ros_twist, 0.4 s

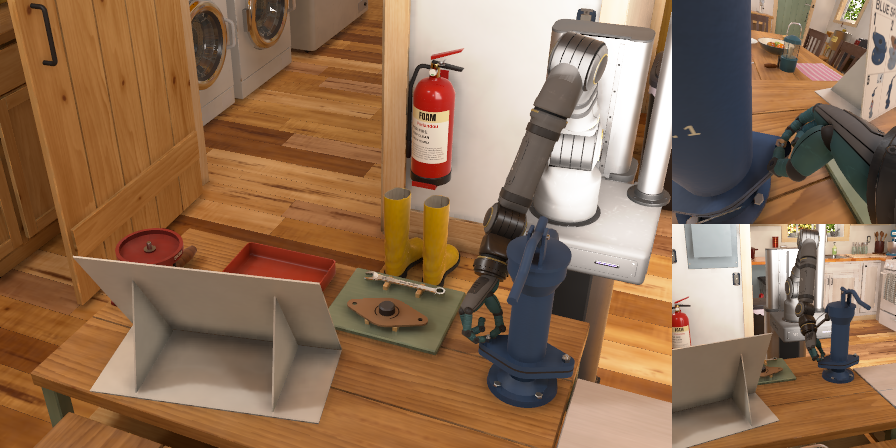R 509 -40 74, 32 43 -84, 76 -64 -4, 4, tips 15 26 90, 15 50 91, 6 36 62. Base. Camera 1649 198 1035, -77 -36 -53, -41 91 -2

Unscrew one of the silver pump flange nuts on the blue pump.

twist: {linear: {x: 0.001, y: -0.001, z: 0.000}, angular: {x: -0.11, y: 0.03, z: 0.32}}
gripper: {position: 0.000}
thumb: {thumb_x: -0.001, thumb_y: 0.011, thumb_z: -0.007}
index: {index_x: 0.004, index_y: -0.013, index_z: -0.008}
middle: {middle_x: 0.000, middle_y: 0.000, middle_z: -0.008}
cmd_vel: {linear: {x: 0.000, y: 0.000}, angular: {z: 0.000}}
